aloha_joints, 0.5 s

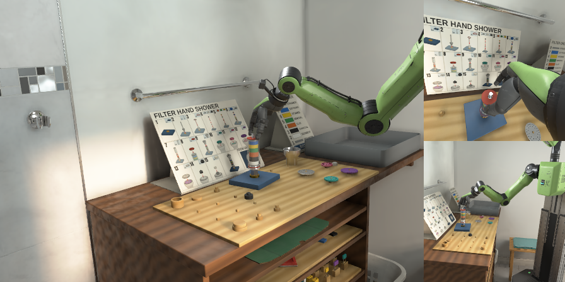R joints 23 30 100 -93 76, 579 -402 178, 34 11 -93, 29 -96 0, 38, tips 15 10 125, 15 84 126, 6 43 74, -10 40 66. Torso joints 741. Base. Camera 610 853 427, 9 -97 -21, -100 -8 -6
[0.406, 0.518, 1.751, -1.630, 1.319, 0.40, 0.015, 0.010, 0.125, 0.015, 0.084, 0.126, 0.006, 0.043, 0.074, -0.010, 0.040, 0.066, 0.741, 0.000, 0.000, 0.000]

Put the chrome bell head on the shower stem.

[0.455, 0.661, 1.589, -1.851, 1.145, 0.57, 0.015, -0.001, 0.125, 0.015, 0.094, 0.126, 0.006, 0.043, 0.074, -0.010, 0.040, 0.065, 0.741, 0.000, 0.000, 0.000]
